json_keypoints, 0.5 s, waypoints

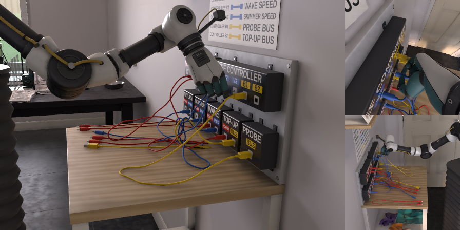R 504 -584 186, 52 -7 -85, -50 -83 -24, 1, tips 18 35 106, 19 56 108, 7 45 62, -10 42 56, -22 41 51. Base. Camera -236 -1115 373, 69 67 -26, 70 -72 1
{"arm": {"points": [442.0, -576.1, 288.1, 509.2, -575.6, 188.1, 498.8, -592.9, 183.2], "thumb": [17.5, 34.6, 106.2], "index": [18.5, 55.8, 108.3], "middle": [6.6, 44.9, 62.4], "ring": [-10.5, 42.0, 56.2], "little": [-21.8, 41.2, 51.1]}, "base": [0.0, 0.0, 0.000]}

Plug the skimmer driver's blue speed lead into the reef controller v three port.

{"arm": {"points": [444.3, -576.4, 291.6, 511.2, -576.3, 191.4, 501.2, -592.9, 186.7], "thumb": [20.0, 53.9, 94.5], "index": [23.0, 36.9, 94.9], "ring": [-10.3, 41.8, 56.4], "little": [-21.0, 40.4, 51.7]}, "base": [0.1, -0.1, 0.000]}
